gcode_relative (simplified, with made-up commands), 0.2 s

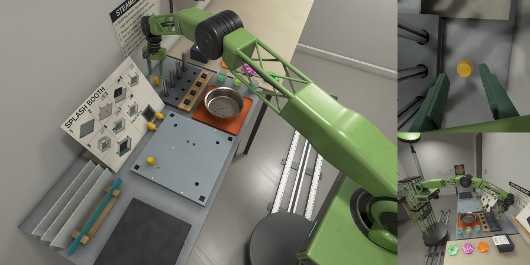R 1113 -123 77, -18 29 -94, 85 53 0, 47. Base. Camera 372 441 938, 33 -42 -84, -77 -64 2

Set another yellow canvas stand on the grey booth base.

G91 G1 X-0.9 Y2.7 Z-20.8
